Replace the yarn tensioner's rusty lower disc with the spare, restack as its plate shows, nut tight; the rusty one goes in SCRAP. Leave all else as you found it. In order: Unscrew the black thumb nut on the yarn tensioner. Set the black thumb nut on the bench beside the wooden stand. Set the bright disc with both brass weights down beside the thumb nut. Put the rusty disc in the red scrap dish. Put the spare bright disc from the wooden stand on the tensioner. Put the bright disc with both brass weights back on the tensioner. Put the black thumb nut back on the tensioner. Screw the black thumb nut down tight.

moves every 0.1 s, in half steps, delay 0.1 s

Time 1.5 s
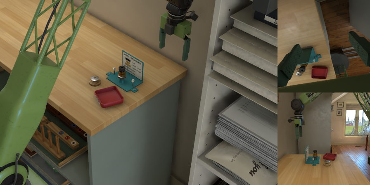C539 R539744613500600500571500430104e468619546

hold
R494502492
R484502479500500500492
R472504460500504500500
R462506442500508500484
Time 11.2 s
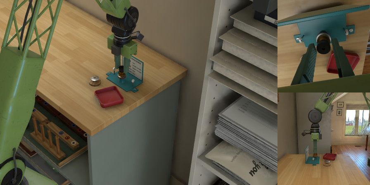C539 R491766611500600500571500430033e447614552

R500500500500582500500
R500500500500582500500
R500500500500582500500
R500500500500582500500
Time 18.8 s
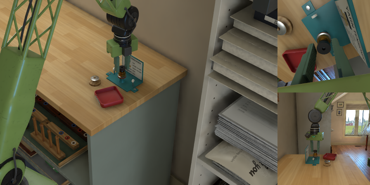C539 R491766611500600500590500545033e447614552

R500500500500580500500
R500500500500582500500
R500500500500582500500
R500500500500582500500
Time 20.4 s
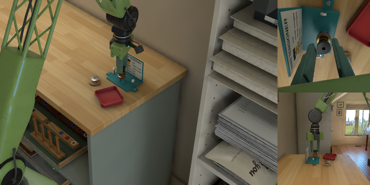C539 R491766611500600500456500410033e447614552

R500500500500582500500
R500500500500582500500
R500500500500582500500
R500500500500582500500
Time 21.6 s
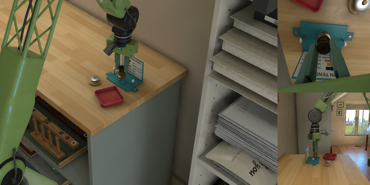C539 R491766611499600500408499539025e447614552

R500500500500420500500
R500500500500420500490
R500500500500420500500
R500500500501420499500
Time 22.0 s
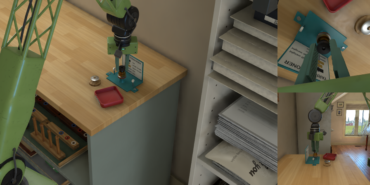C539 R491766611499600500401499483025e447614552

R500500500501420499500
R500500500500420500500
R500500500500422500500
R500500500500422500500
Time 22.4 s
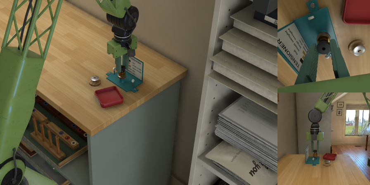C539 R491766611500600500429500430025e447614552

R500500500500420500500
R500500500500420500500
R500500500500420500500
R500500500500420500500
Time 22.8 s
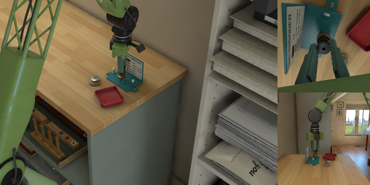C539 R491766611500600500482500402025e447614552

R500500500500420500500
R500500500501420501500
R500500500501422501500
R500500500500422500500
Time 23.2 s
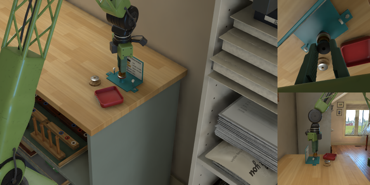C539 R491766611500600500541500409025e447614552

R500500500500420500500
R500500500501420501500
R500500500500420500500
R500500500500420500500
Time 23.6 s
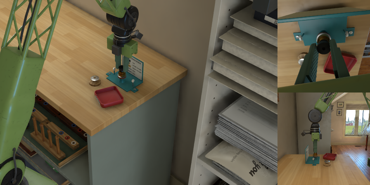C539 R491766611500600500586500448025e447614552

R500500500501420501500
R500500500500422500500
R500500500500422500500
R500500500500420500500
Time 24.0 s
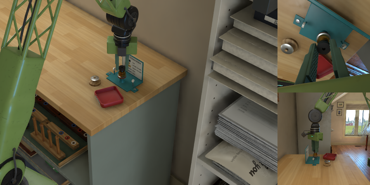C539 R491766611500600500600500506025e447614552

R500500500500420500500
R500500500499420501500
R500500500500420500500
R500500500500420500500
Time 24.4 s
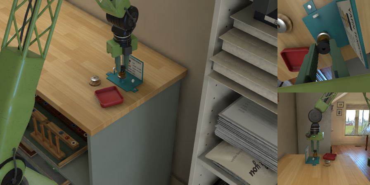C539 R491766611500600500578500562025e447614552

R500500500499420501500
R500500500500420500500
R500500500500422500500
R500500500500422500500
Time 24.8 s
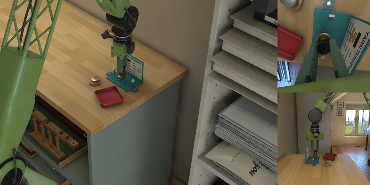C539 R491766611500600500528500596025e447614551

R500500500500420500500
R500500500500420500500
R500500500500420500500
R500500500500420500500
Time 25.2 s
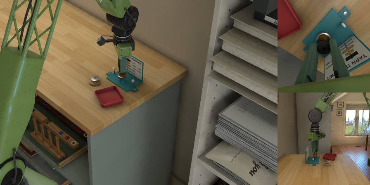C539 R491766611500600500469500595025e447614551

R500500500500438500500
R500500500500470500500
hold
hold
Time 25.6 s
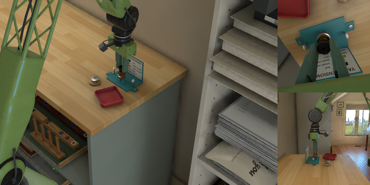C539 R491766611500600500432500573025e447614551

R500500500500506500510
R500500500500514500508
R500500500500540500500
R500500500500568500500
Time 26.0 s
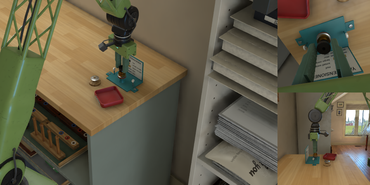C539 R491766611500600500435500576033e447614551

R500500500500580500500
R500500500500582500500
R500500500500582500500
R500500500500582500500
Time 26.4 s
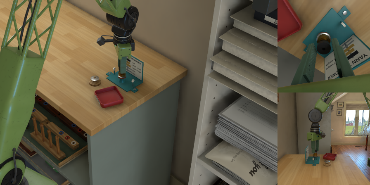C539 R491766611500600500486500599033e447614551

R500500500499582501500
R500500500499582501500
R500500500500582500500
R500500500500580500500
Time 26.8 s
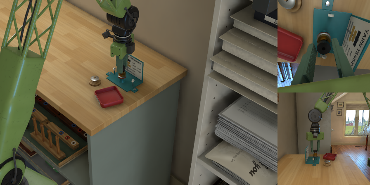C539 R491766611499600500547500588033e447614552

R500500500500580500500
R500502500499582499500
R500500500500582500500
R500500500500582500500
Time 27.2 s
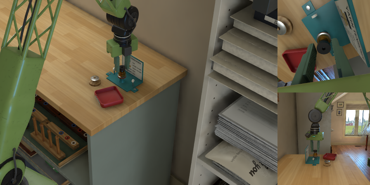C539 R491766611500600500589500545033e447614552

R501500499500582500500
R500500500500582500500
R500500500500582500500
R500500500500582500500
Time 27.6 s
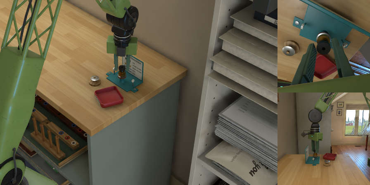C539 R491766611500600500599500484033e447614552

R500500500500580500500
R500500500500580500500
R500500500500582500500
R500500500500582500500
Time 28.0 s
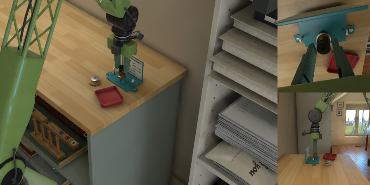C539 R491766611500600500571500430033e447614552

R500500500500582500500
R500500500500582500500
R500500500500582500500
R500500500500582500500
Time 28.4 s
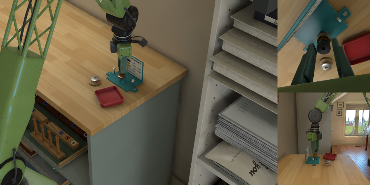C539 R491766611500600500516500401033e447614552

R500500500500582500500
R500500500500580500500
R500500500500580500500
R500500500500582500500
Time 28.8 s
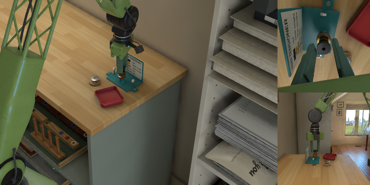C539 R491766611500600500456500410033e447614552

R500500500500582500500
R500500500500582500500
R500500500500582500500
R500500500500582500500
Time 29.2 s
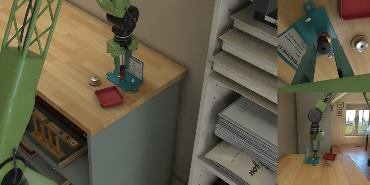C539 R491766611500600500412500453033e447614552

R500500500500582500500
R500500500500580500500
R500500500500580500500
R500500500500566500484
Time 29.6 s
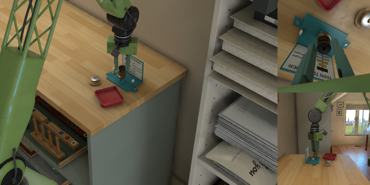C539 R491766611500600500401500513033e447614552

R500500500500538500500
R500500500499496499500
R500500500499452499500
R500500500500428500500
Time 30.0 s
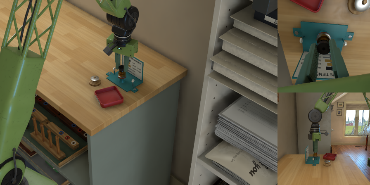C539 R491766611500600500408500540024e447614552

R500500500500422500500
R500500500500420500490
R500500500500420500500
R500500500500420500500
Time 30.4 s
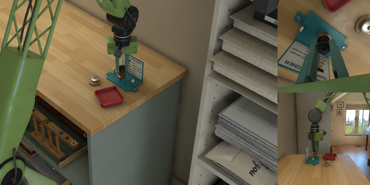C539 R491766611500600500401500484023e447614552

R500498500500420500500
R500498500500420500500
R500498500500420500500
R500498500500420500500
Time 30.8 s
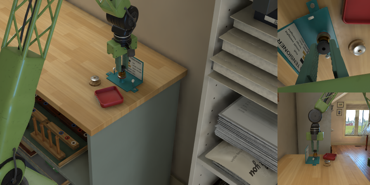C539 R491766611500600500429500430023e447614552

R500498500500422500500
R500498500500422500500
R500498500500420500500
R500498500500420500500
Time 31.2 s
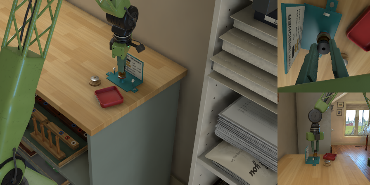C539 R491766611500600500481500402023e447614552

R500498500500420500500
R500498500500420500500
R500500500500420500500
R500500500500420500500
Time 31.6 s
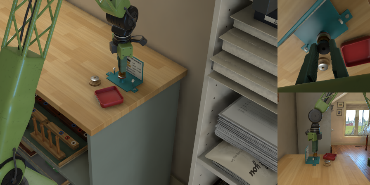C539 R491766611500600500541500409023e447614552

R500500500500422500500
R500498500500422500500
R500498500500420500500
R500498500500420500500
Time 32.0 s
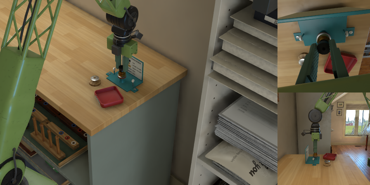C539 R491766611500600500585500448023e447614552

R500498500500420500500
R500498500500420500500
R500500500500420500500
R500500500500420500500
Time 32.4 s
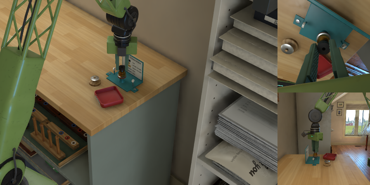C539 R491766611500600500600500506023e447614551

R500498500500420500500
R500498500500422500500
R500498500500422500500
R500498500500420500500
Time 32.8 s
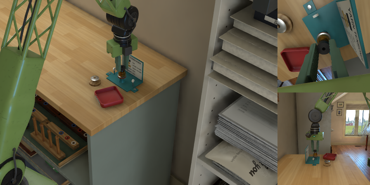C539 R491766611500600500579500562023e447614551

R500498500500420500500
R500498500500420500500
R500498500500420500500
R500498500500420500500
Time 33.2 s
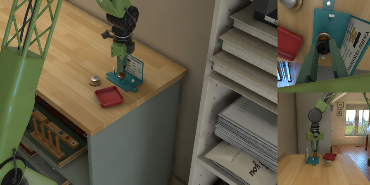C539 R491766611500600500529500596023e447614551

R500498500500420500500
R500498500500420500500
R500498500500422500500
R500500500500422500500
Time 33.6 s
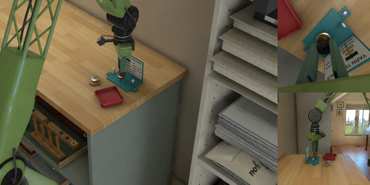C539 R491766611500600500469500595023e447614551

R500500500500438500500
R500500500500470500500
hold
hold
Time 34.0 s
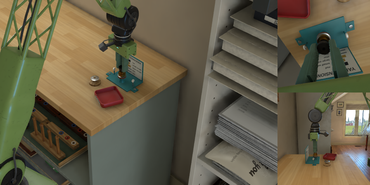C539 R491766611500600500432500574023e447614552

R500500500500504500510
R500500500500514500500
R500500500500542500500
R500500500500568500500
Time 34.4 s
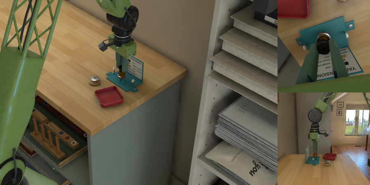C539 R491766611500600500436500577023e447614552

R500500500500578500500
R500500500500582500500
R500500500500582500500
R500500500500582500500
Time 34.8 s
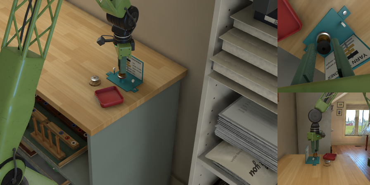C539 R491766611500600500486500599033e447614551

R500500500500582500500
R500500500500580500500
R500500500500580500500
R500500500499582501500
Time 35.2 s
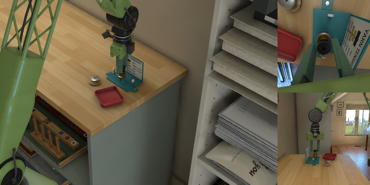C539 R491766611500600500547500588033e447614551

R500498500499582501500
R500500500500582500500
R500500500500582500500
R500500500500580500500
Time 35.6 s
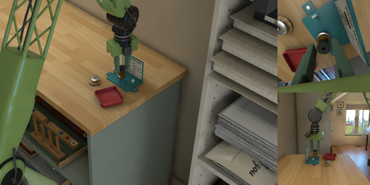C539 R491765611500600500590500544033e447614551

R500500500500580500500
R500500500500582500500
R500500500500582500500
R500500500500582500500
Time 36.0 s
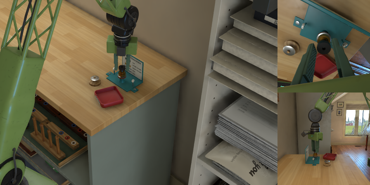C539 R491766611500600500599500484033e447614551

R500500500500582500500
R500500500500582500500
R500500500500580500500
R500500500499580501500
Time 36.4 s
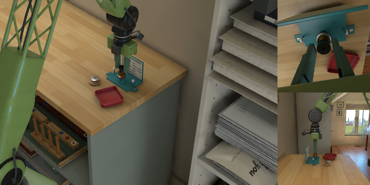C539 R491766611500600500571500429033e447614551

R500500500499582501500
R500500500500582500500
R500500500501582499500
R500500500500582500500
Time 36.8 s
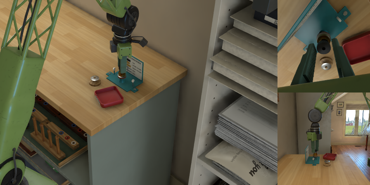C539 R491766611500600500517500401033e447614552

R500500500500580500500
R500500500500580500500
R499500499500582500500
R500500500500582500500
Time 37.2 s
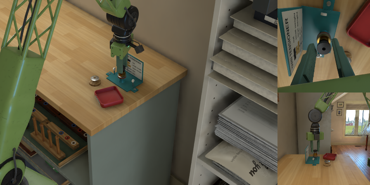C539 R491766611500600500456500410033e447614551

R501500501500582500500
R500500500500582500500
R500500500500580500500
R500500500500580500500
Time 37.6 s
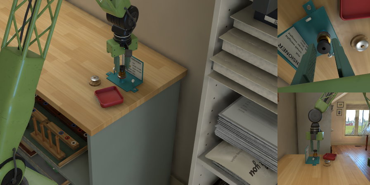C539 R491766611500600500412500453033e447614551

R500500500500582500500
R500500500500582500500
R500500500500582500500
R500500500500566500484
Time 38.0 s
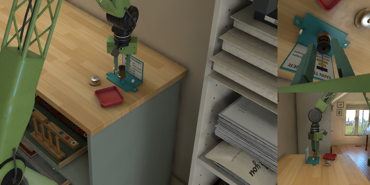C539 R491766611500600500401500513033e447614551

R500500500500536500500
R500500500500496500500
R500500500500452500500
R500500500500426500500
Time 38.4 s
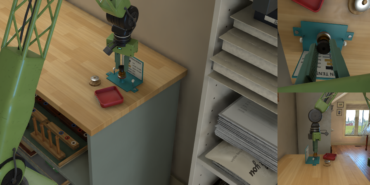C539 R491766611500600500408500539025e447614551

R500500500500420500500
R500500500500420500490
R500500500500418500500
R500500500500418500500
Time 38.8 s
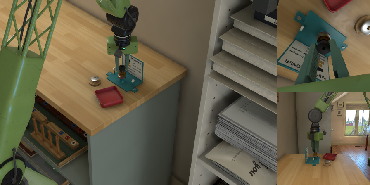C539 R491766611500600500402500482024e447614551

R500500500500420500500
R500500500500420500500
R500500500500420500500
R500500500500420500500
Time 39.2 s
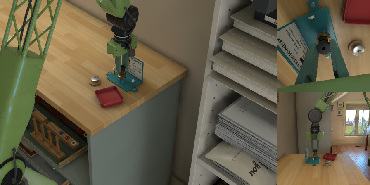C539 R491766611500600500430500428024e447614551

R500500500500418500500
R500500500500418500500
R500500500500420500500
R500500500500420500500
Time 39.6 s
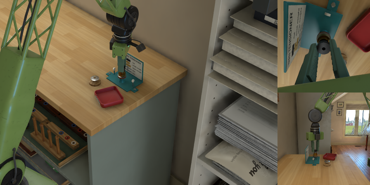C539 R491766611500600500485500401024e447614551

R500500500500420500500
R500500500500420500500
R500500500500418500500
R500500500500418500500
